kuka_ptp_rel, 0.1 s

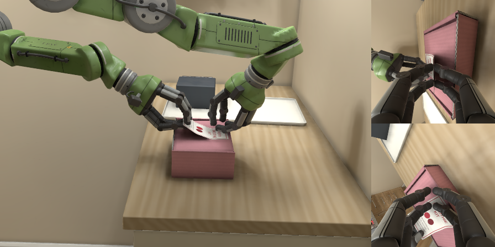R joints -1 40 23 16 70 -120 100, 579 -69 80, -28 49 -83, 41 -71 -56, 2, tips 18 -11 146, 18 7 145, -18 6 145, -18 -11 146. L joints -40 -41 57 72 -13 -37 36, 483 -74 97, 77 -38 -51, -46 23 -86, 0, tips 19 6 144, 18 -6 145, -18 -3 144, -18 9 142. Torso joints 783. Base. Camera 119 -1111 481, 31 89 -34, 95 -32 3

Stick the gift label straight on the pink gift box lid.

R: PTP_REL {A1 0.17, A2 -2.74, A3 4.72, A4 -0.38, A5 1.37, A6 -2.21, A7 1.92}
R: GRIP(19.2)
R: SET_index({index_x 0.0, index_y 1.7, index_z -0.6})
L: PTP_REL {A1 -0.16, A2 -0.10, A3 -0.01, A4 0.14, A5 -0.25, A6 -0.08, A7 0.30}
L: GRIP(0.2)
SET_base({forward -0.1, left 0.2, turn_left 0.05})
